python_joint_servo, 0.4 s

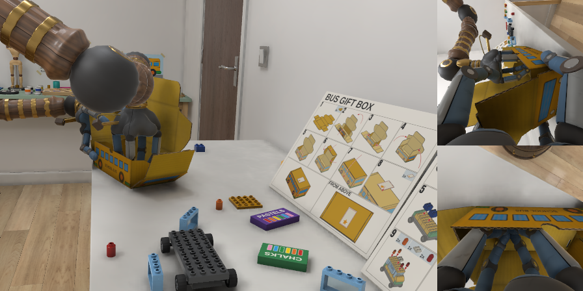R joints 38 59 -96 104 57 -91 15, 612 -76 19, 3 1 -100, 61 79 2, 3, tips 0 -12 177, 10 0 177, 0 11 177, -10 -1 177. L joints 81 29 -95 98 109 -65 -41, 596 62 109, 14 -98 -12, -65 0 -76, 121, tips 0 96 178, 43 -1 178, -1 -45 178, -113 -5 175. Torso joints 322. Base. Camera 191 -1130 371, 53 82 -23, 84 -53 6
right.servo_j([0.665, 1.030, -1.667, 1.816, 0.995, -1.596, 0.253])
right.gripper.move(0.003)
right.move_thumb(0.000, -0.012, 0.177)
right.move_index(0.010, 0.000, 0.177)
right.move_middle(0.000, 0.011, 0.177)
right.move_ring(-0.010, -0.001, 0.177)
left.servo_j([1.420, 0.498, -1.662, 1.716, 1.901, -1.143, -0.722])
left.gripper.move(0.121)
left.move_thumb(0.000, 0.096, 0.178)
left.move_index(0.043, -0.001, 0.178)
left.move_middle(-0.001, -0.045, 0.178)
left.move_ring(-0.113, -0.005, 0.175)
torso.move(0.322)
base.move(0.000, 0.000, 0.000)

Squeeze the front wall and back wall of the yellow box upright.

right.servo_j([0.672, 1.019, -1.684, 1.812, 0.974, -1.577, 0.252])
right.gripper.move(0.000)
right.move_thumb(0.000, -0.007, 0.175)
right.move_index(0.003, 0.000, 0.173)
right.move_middle(0.000, 0.003, 0.173)
right.move_ring(-0.003, 0.000, 0.173)
left.servo_j([1.431, 0.508, -1.666, 1.730, 1.889, -1.151, -0.739])
left.gripper.move(0.107)
left.move_thumb(-0.001, 0.085, 0.180)
left.move_index(0.036, 0.000, 0.175)
left.move_middle(0.000, -0.037, 0.175)
left.move_ring(-0.088, 0.001, 0.183)
